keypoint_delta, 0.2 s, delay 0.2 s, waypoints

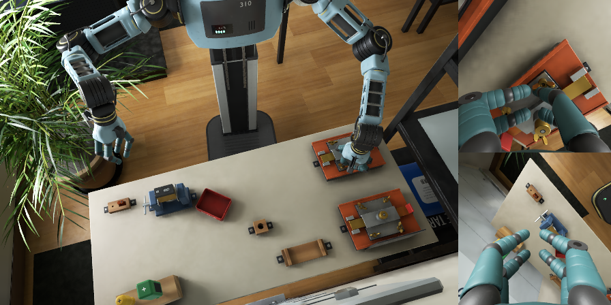R -385 807 396, -9 94 -32, 49 32 81, 14, tips 19 -15 131, 19 15 131, -19 15 131, -19 -15 131. L 362 1080 464, 0 100 1, -89 0 46, 0, tips 1 4 134, 19 -13 105, -19 -13 105, -19 13 105. Base. Camera 1138, -6 90 44, 100 7 0

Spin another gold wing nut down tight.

R501500498497499497502502504t500500500i500501500m500500500r500500500 L465500495504500498496500502t499495498i500499500m500500501r500500501 B500500500
